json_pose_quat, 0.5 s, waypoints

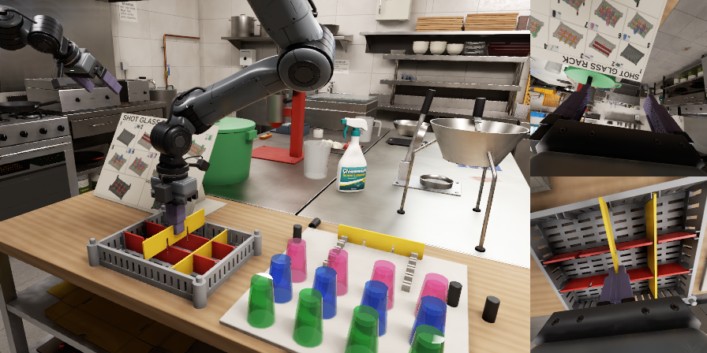R 222 -78 932, 0 -1 -100, -9 -100 1, 3. L 423 309 1216, 77 0 -64, 0 100 0, 94. Base. Camera -406 -550 1307, 88 36 -31, 38 -92 3
{"right": {"position": [0.222, -0.078, 0.932], "rotation": [0.004, 0.999, -0.043, 0.001], "gripper": 0.003}, "left": {"position": [0.423, 0.309, 1.216], "rotation": [0.423, -0.001, 0.906, -0.002], "gripper": 0.094}, "base": [0.000, 0.000, 0.000]}

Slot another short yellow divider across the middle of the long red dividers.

{"right": {"position": [0.223, -0.080, 0.895], "rotation": [0.003, 0.999, -0.042, 0.002], "gripper": 0.000}}
